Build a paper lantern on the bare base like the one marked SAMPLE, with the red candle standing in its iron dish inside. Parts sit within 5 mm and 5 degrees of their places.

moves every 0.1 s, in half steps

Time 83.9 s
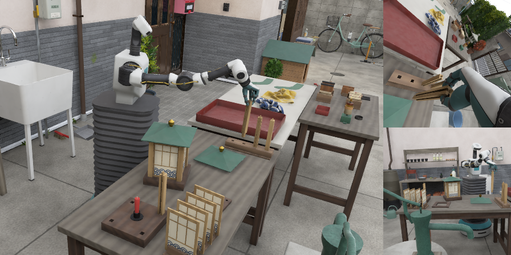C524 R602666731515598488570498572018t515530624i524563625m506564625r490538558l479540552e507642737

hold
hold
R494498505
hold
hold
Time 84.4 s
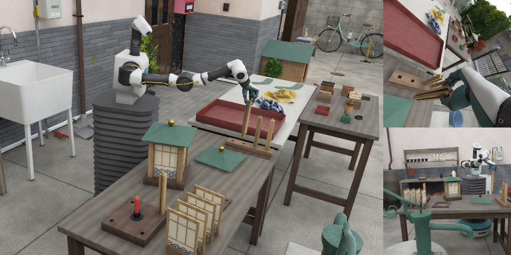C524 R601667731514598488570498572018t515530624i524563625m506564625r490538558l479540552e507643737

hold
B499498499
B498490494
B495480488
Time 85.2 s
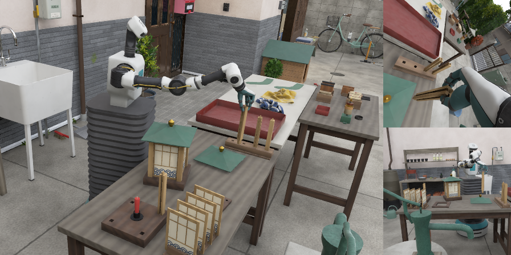C524 R590666703514598487574498567018t515530624i524563625m506564625r490538558l479540552e496643716

B488455475
B489458476
B491463478
B493472483
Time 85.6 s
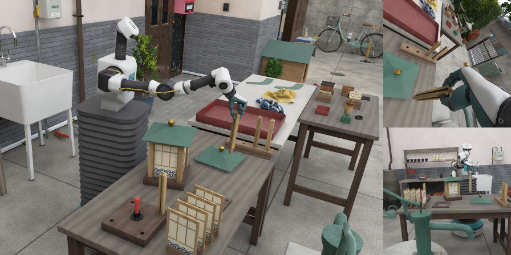C524 R575666674513598487579498561018t515530624i524563625m506564625r490538558l479540552e483643694

B495481489
B498491495
B499493497
B499487493
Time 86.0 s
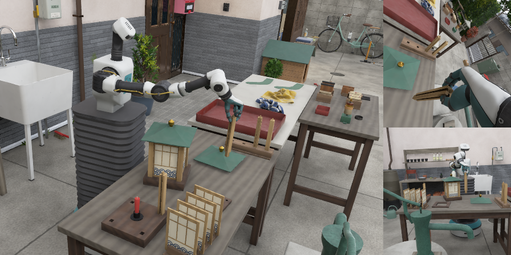C524 R570666666512598486580499560018t515530624i524563625m506564625r490538558l479540552e478643687

B498475487
B498464481
B497456476
B496452474
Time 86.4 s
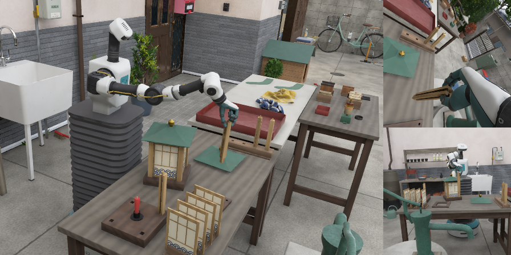C524 R560666644512598485583499555018t515530624i524563625m506564625r490538558l479540552e469643670

B495452474
B496454475
B496458477
B497466481
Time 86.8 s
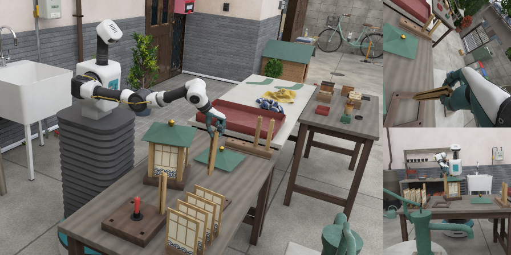C524 R542666614511598485587498549018t515530624i524563625m506564625r490538558l479540552e454643647

B498476487
B499487493
hold
hold
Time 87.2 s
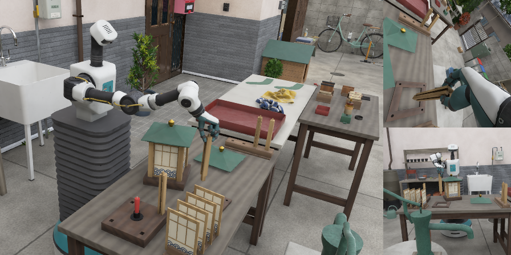C524 R536667604510598484589498546018t515530624i524563625m506564625r490538558l479540552e449643640

hold
hold
hold
hold
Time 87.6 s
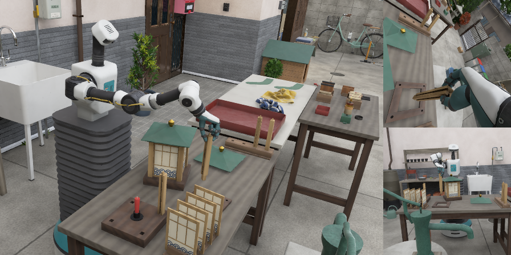C524 R537667604510598484589498546018t515530624i524563625m506564625r490538558l479540552e449643640

hold
hold
R499496508
hold
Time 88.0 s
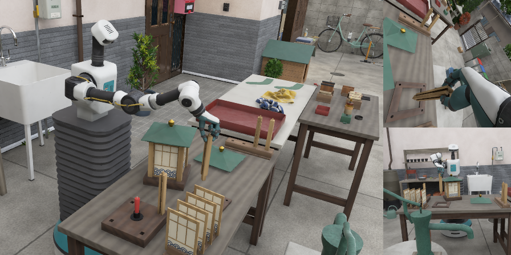C524 R537666605510598484589498546018t515530624i524563625m506564625r490538558l479540552e449643640

R496494500
R491486493500504500500
R486474483500506498500
R479462472500510498500
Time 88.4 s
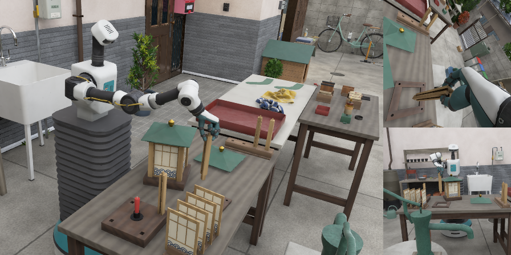C524 R536664602510598484590498544018t515530624i524563625m506564625r490538558l479540552e448643639

R472450463500514500500
R463436449498520502500
R456430440500524502500
R445424427500530502500
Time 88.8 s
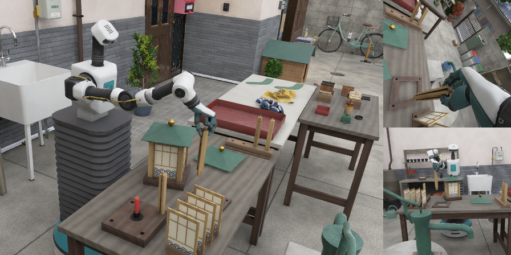C524 R529653592507598483595499533018t515530624i524563625m506564625r490538558l479540552e446636634

R435422414500534500500
R428434405498538500500
R423450395498540498500
R421478393498538498500
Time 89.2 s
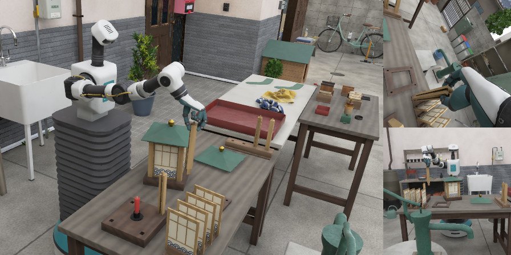C524 R515640572503598481600498507018t515530624i524563625m506564625r490538558l479540552e440627627

R417502392498538498500
R416530400498534500500
R415552408500532502500
R414570420500530502500
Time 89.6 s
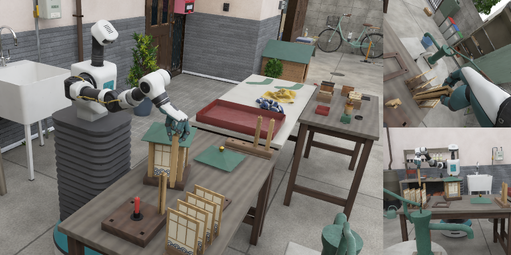C524 R498646550498598481598498482018t515530624i524563625m506564625r490538558l479540552e434636617

R417582432500528502500
R418592446500526500500
R424594459500526500500
R433594472500522500500
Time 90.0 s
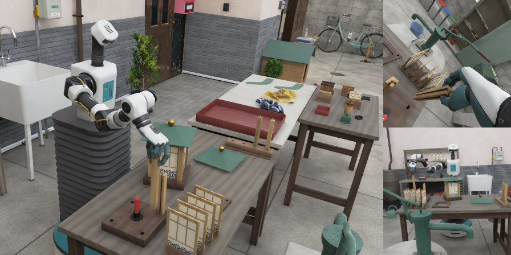C524 R484662538495598482594498466018t515530624i524563625m506564625r490538558l479540552e424658609

R448586485500516500500
R465574493498510500500
R480562500
R490546503
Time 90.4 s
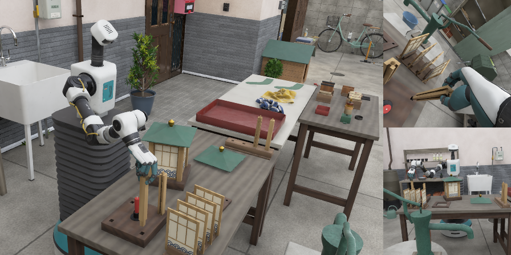C524 R474681534493598482590498456018t515530624i524563625m506564625r490538558l479540552e415673608

R496532502
R498514502
R498502504
R498496504
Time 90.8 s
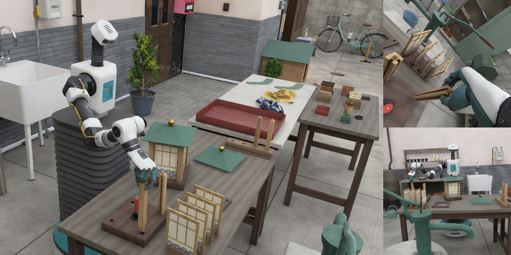C524 R473686534493598482590498456018t515530624i524563625m506564625r490538558l479540552e413676608

hold
hold
hold
hold
R500494502
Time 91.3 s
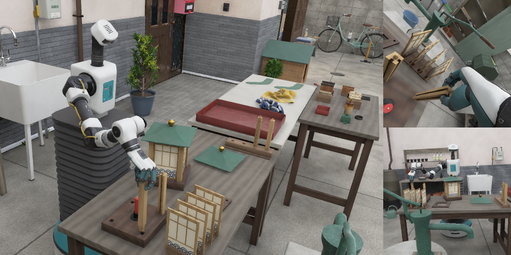C524 R473686534493598482590498456018t515530624i524563625m506564625r490538558l479540552e413676608

hold
hold
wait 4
R500496502500502500500
R502500500
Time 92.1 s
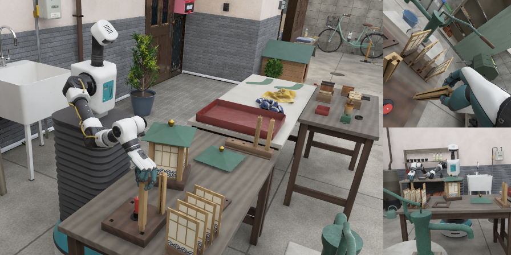C524 R474686534493598482589498455018t515530624i524563625m506564625r490538558l479540552e413676608

R502504498500502500500
R500506498
R498506502
R498508504
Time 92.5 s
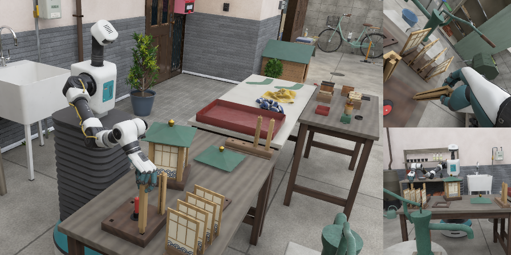C524 R474688533493598482589498455018t515530624i524563625m506564625r490538558l479540552e414676608

R498508504
R498506502
R498506502
R498506504
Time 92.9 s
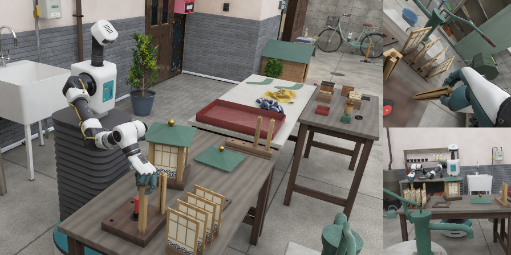C524 R474691533493598482589498455018t515530624i524563625m506564625r490538558l479540552e413677609

R499508506
R499506506
R499506506498500498500
R498506504
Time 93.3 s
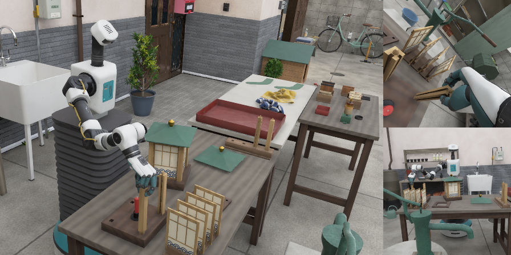C524 R474693534493598481589498455018t515530624i524563625m506564625r490538558l479540552e412679609

R496508504
R496506504
R498508504
R498506502
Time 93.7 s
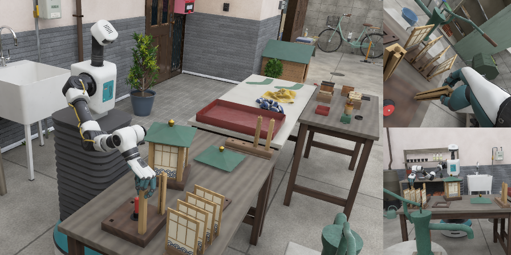C524 R473695534494598481589497455018t515530624i524563625m506564625r490538558l479540552e411681609

R500506504
R498502504
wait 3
Rt501510497i499495498m500495498
Rt500501500i500499500m500499500
Rt500498500i500502500m500502500
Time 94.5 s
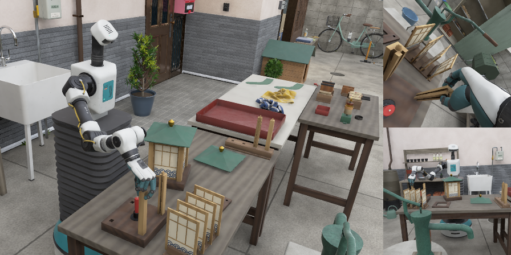C524 R473696534494598481589497455019t515529624i524564625m507564625r490538558l479540552e410682610

Rt500496500i500504500m500504500
Rt500493500i500508500m500508500r500500502l500500502
Rt500493500m500507500r500501504l500498502
Rr500500503l500499505
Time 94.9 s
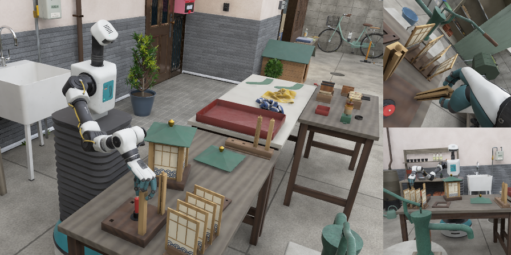C524 R473696534494598481589497455033t515523624i524571625m507571625r490538560l479539554e410682610

Rt500498500m500501500r500501505l500500503
Rl500500502
Rr500501503l500500502
Rr500501501
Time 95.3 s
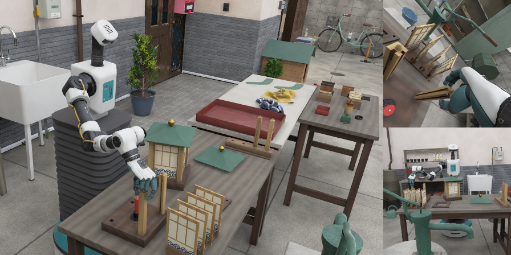C524 R473696534494598481589497455036t515521624i524572625m507572625r490539565l478539558e410682610

Rr500501501l501500502
hold
R500494502t500495500i500505500m500505500l500500501
R500484502
R500470504
R498454504
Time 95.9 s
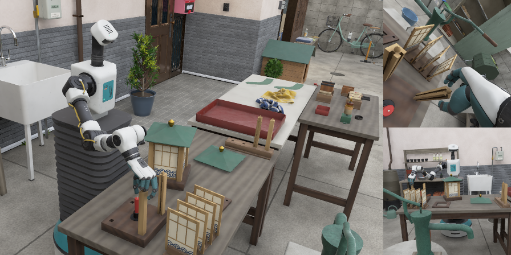C524 R474694534494598481589497455045t515517624i524577625m507577625r490540566l478539559e411680609

R498444502
R493440493494494501500
R488442481488484503500
R472446463484474506500
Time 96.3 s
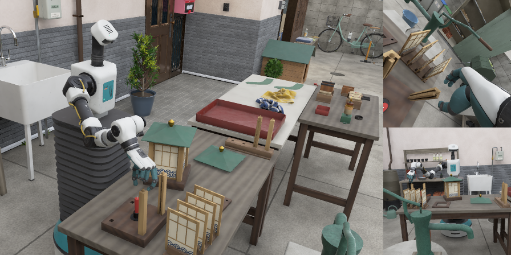C524 R473683531494597477591496459046t515516624i524577625m507577625r490540566l478539559e413674607

R458450446482466506500
R439456434484460506500
R429458429486458505500
R427464437486462503500
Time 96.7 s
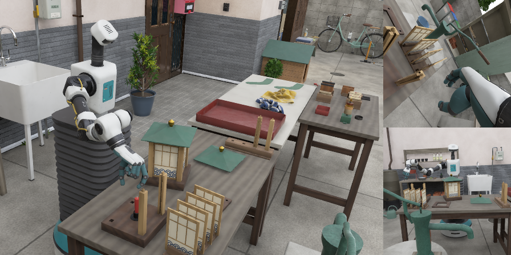C524 R462675518497594466599497485046t515516624i524577625m507577625r490540566l478539559e408662600

R434470446484466502500
R446476461486472501500
R455480470486478501500
R468486481488484499500
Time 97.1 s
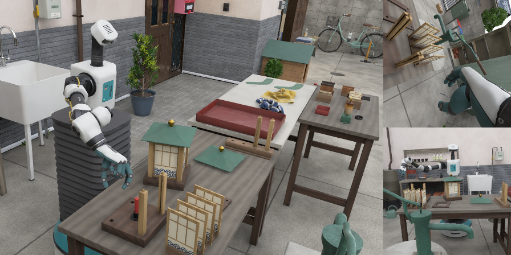C524 R451670507504590457600498506046t515516624i524577625m507577625r490540566l478539559e403651596

R477490486492488499500
R485492495496494500500
hold
R499496506498500500500
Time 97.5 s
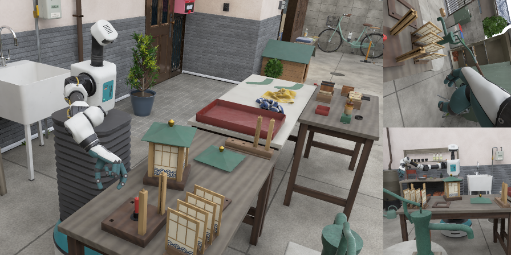C524 R448669504507589454599498511046t515516624i524577625m507577625r490540566l478539559e402647595

hold
hold
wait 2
R497496508
hold
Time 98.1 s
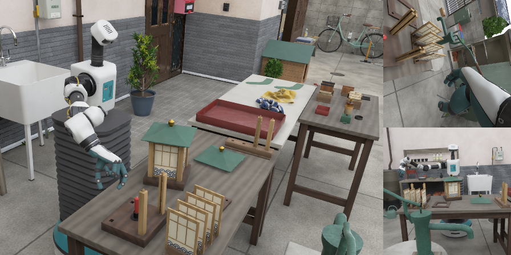C524 R448669504507588454599498511046t515516624i524577625m507577625r490540566l478539559e401648595

R497496508
hold
hold
hold
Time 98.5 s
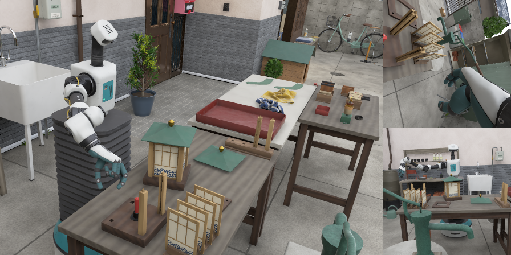C524 R448669505507588454599498511046t515516624i524577625m507577625r490540566l478539559e401649595

B500502503
B501510515
B503520532
B504531548
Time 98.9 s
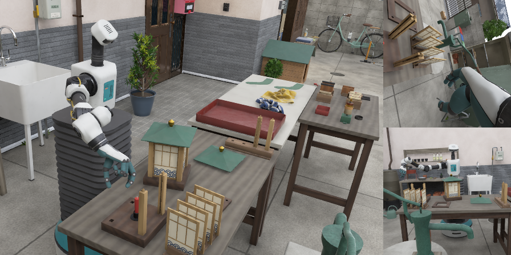C524 R459669510510588454599498516046t515516624i524577625m507577625r490540566l478539559e409649599

B505539559
B505543565
B504541564
B503537559
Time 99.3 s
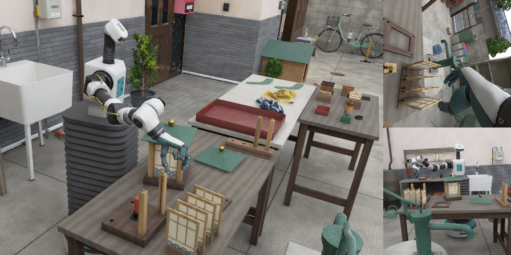C524 R507669544517588456594499534046t515516624i524577625m507577625r490540566l478539559e440649620

B503530548
B502520532
B501509515
B503506511
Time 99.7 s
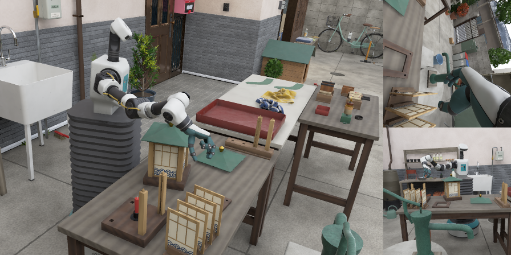C524 R528669565522588458590499543046t515516624i524577625m507577625r490540566l478539559e454648634

B507513522
B511523539
B515532554
B517538563
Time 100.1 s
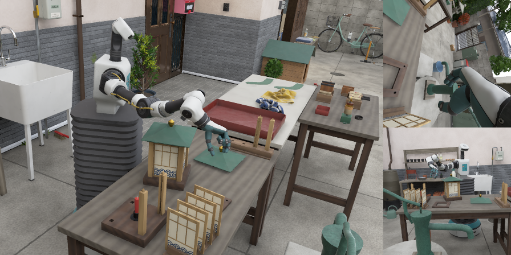C524 R552669587527588462585498553046t515516624i524577625m507577625r490540566l478539559e471649649

R497496510 B518540566
B517538563
B515533555
B511525543
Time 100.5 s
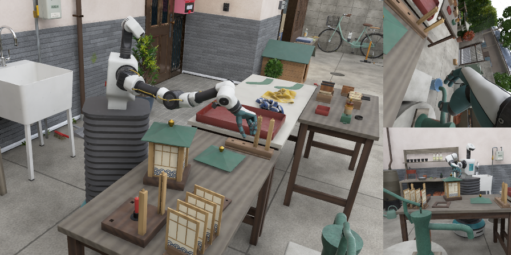C524 R588669635533588466574499568046t515516624i524577625m507577625r490540566l478539559e496649679

B507515526
B504506512
B506505513
B512512527
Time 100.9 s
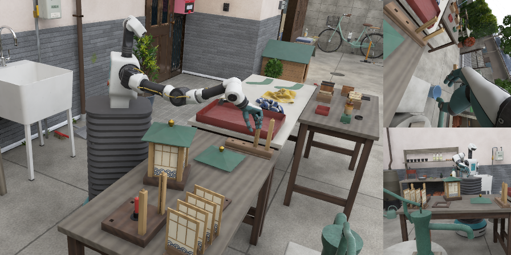C524 R596669649535588469569498572046t515516624i524577625m507577625r490540566l478539559e503648689

B520521544
B526527556
B530531564
B530532565
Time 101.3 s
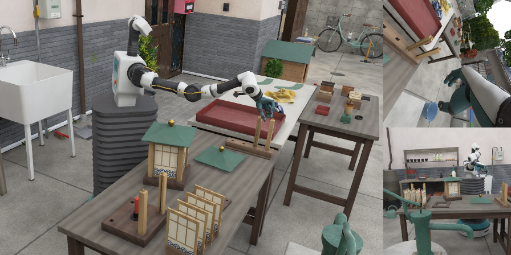C524 R622669694540588475557498582046t515516624i524577625m507577625r490540566l478539559e524649718

B527529559
B522524549
B516516535
B508508518
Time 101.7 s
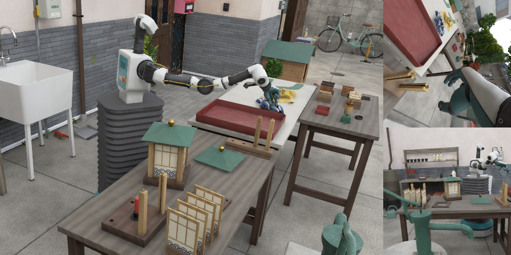C524 R639669739543588480544499590046t515516624i524577625m507577625r490540566l478539559e538649746

hold
hold
hold
hold
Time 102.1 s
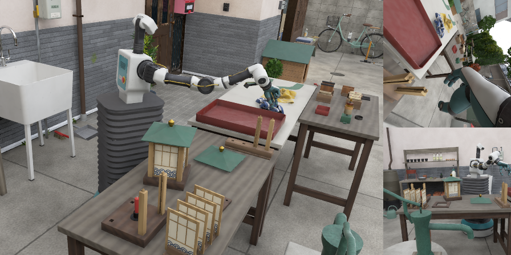C524 R639669739543588481543498590046t515516624i524577625m507577625r490540566l478539559e538649748

hold
hold
hold
hold
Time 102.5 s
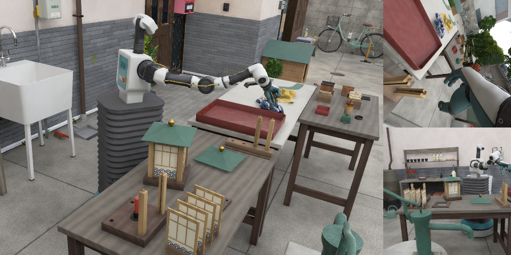C524 R640669741543588481543498590046t515516624i524577625m507577625r490540566l478539559e538649749

hold
hold
R488506505503502506500
R482518506505502510500
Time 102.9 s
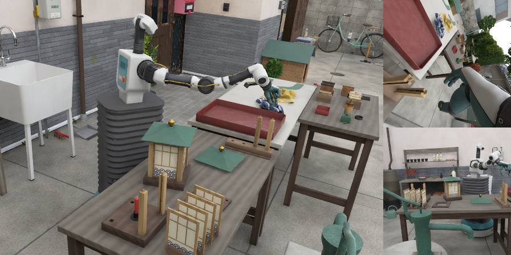C524 R639669741542589482544498590046t515516624i524577625m507577625r490540566l478539559e538649748

R484536506505504508500
R490548501500504504500
R508548495498500496500
R519536490495496488500
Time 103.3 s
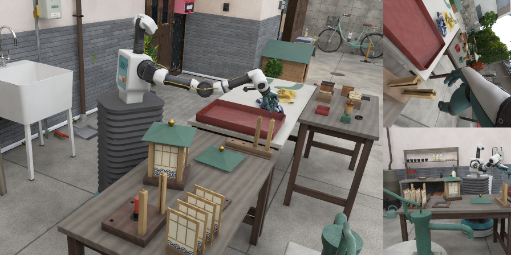C524 R639679740539590482545499589046t515516624i524577625m507577625r490540566l478539559e538654747

R515528492
R502524498
R494514501
hold
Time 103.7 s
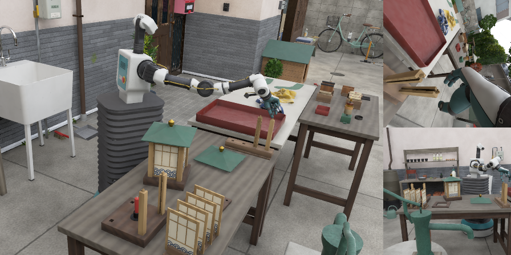C524 R642684739543588481544498590046t515516624i524577625m507577625r490540566l478539559e538654748

hold
hold
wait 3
R492494505
hold
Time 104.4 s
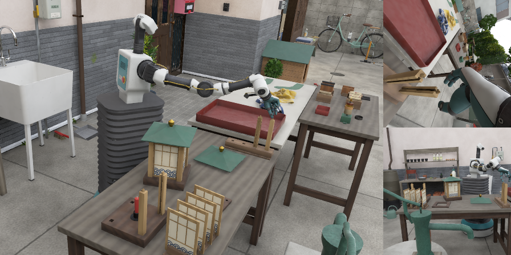C524 R641684739543588481544498590046t515516624i524577625m507577625r490540566l478539559e538654748

hold
hold
R494516501t500506500i500495500m500495500
R494536501500498498500
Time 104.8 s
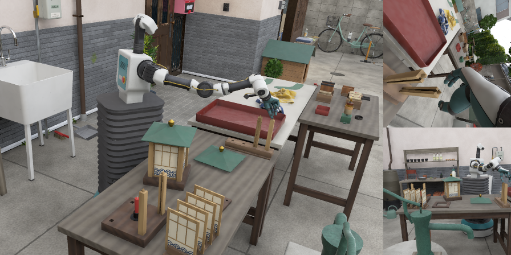C524 R641685739543588481544498590044t515517624i524576625m507576625r490540566l478539559e537655748

R494548501t500506500i500495500m500495500
R494542501t500504500i500495500m500495500
R494532503t500504500i500495500m500495500
R494520503t500504500i500495500m500495500
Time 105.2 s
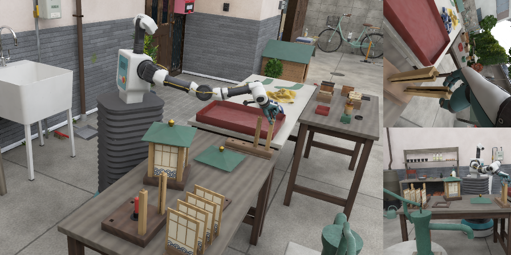C524 R642696739543588481543498590029t515524624i524569625m507569625r490540566l478539559e536659747

R492506503t500504500i500495500m500495500
Rt500504500i500495500m500495500
Rt500504500i500495500m500495500
Rt500502500i500495500m500494500
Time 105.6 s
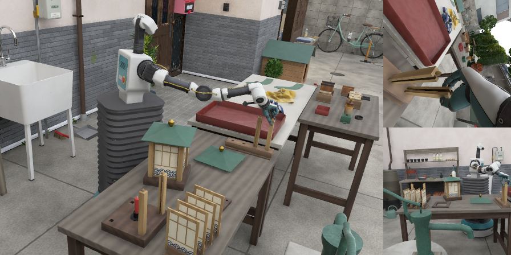C524 R641696739543588481543498590022t515527625i524564626m507564626r490540566l478539559e536660746

Rt500504499i499498499m500498499
Rt501511497i499497499m499496498r500501498l501501499
Rt502518495i499494498m499494497r500500497l501501497
Rt502518495i499493498m499493497
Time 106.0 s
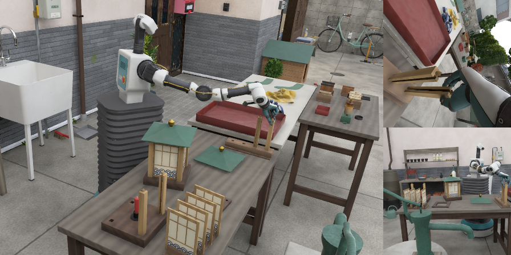C524 R642696739543588481543498590019t515529624i524563625m506563626r490540564l479540557e536660746

Rt501518495i499491497m500491496r500500497l501500497
Rr500500497l500500498
Rl500500498
Rr500500497l500500498
hold
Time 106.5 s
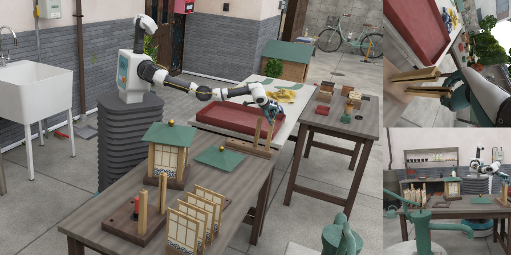C524 R642696739543588481543498590019t515529624i524563625m507563625r491540560l479540554e536660746

Rr500498498l500501498
hold
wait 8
R494482503
R494466503
